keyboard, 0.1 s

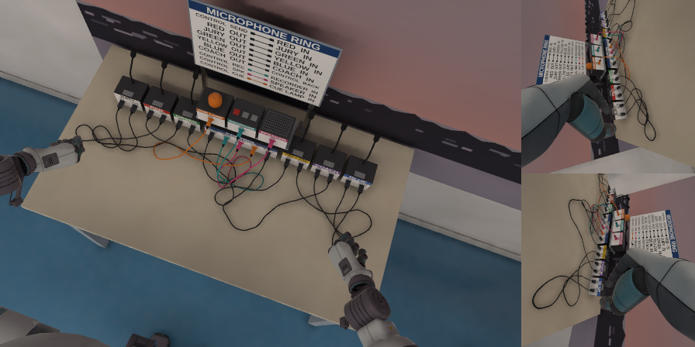R 360 1261 234, 54 70 47, -65 0 76, 11, tips 21 35 153, 23 80 155, 9 54 93. L -486 1263 532, -13 70 71, -98 -1 -18, 12, tips 21 -35 153, 23 -80 154, 9 -54 93. Base. Camera 1477, 7 94 34, 100 -7 0

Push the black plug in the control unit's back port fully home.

esc
